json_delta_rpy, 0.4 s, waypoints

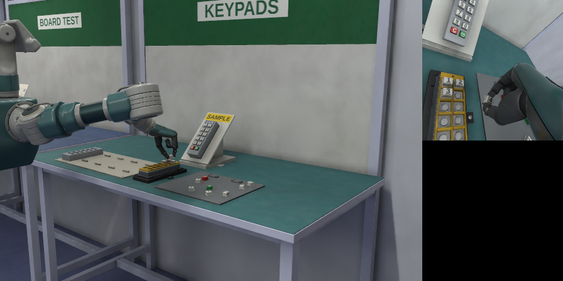R 535 -251 911, 20 -10 -98, 87 -45 22, 3, tips 16 34 124, 16 59 125, 7 45 63, -11 43 56, -22 41 51. Base. Camera -648 -1428 1300, 76 63 -20, 64 -77 0

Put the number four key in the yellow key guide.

{"arm": {"position": {"x": 24.9, "y": 40.6, "z": -15.3}, "rotation": {"roll": -1.6, "pitch": -4.8, "yaw": 23.0}, "grip": 0.00, "thumb": {"thumb_x": 1.4, "thumb_y": 10.1, "thumb_z": -3.1}, "index": {"index_x": 1.6, "index_y": -10.3, "index_z": -3.7}, "middle": {"middle_x": 0.0, "middle_y": -0.5, "middle_z": 0.6}, "ring": {"ring_x": -0.2, "ring_y": 0.3, "ring_z": -0.4}, "little": {"little_x": 0.6, "little_y": -0.5, "little_z": 0.4}}}
